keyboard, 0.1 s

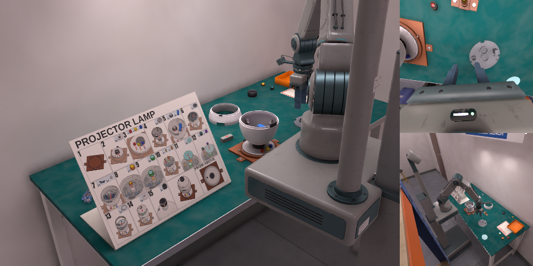R 331 681 1437, 0 100 -1, 57 1 82, 40. Base. Camera 790, -2 48 88, 100 5 0

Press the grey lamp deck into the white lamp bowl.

> d11 f11 w10 q1
